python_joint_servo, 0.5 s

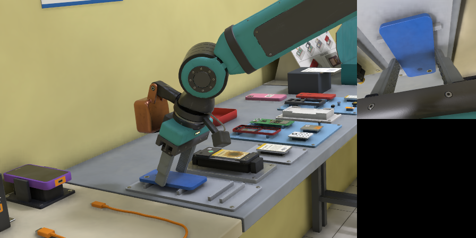R joints -7 1 115 -12 41 26, 723 50 29, 41 -9 -91, 21 98 0, 59. Base. Camera 320 903 367, 39 -89 -24, -92 -39 -9
arm.servo_j([-0.121, 0.024, 2.000, -0.208, 0.713, 0.460])
arm.gripper.move(0.059)
base.move(0.000, 0.000, 0.000)

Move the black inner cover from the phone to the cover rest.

arm.servo_j([-0.119, 0.018, 1.991, -0.204, 0.728, 0.453])
arm.gripper.move(0.072)
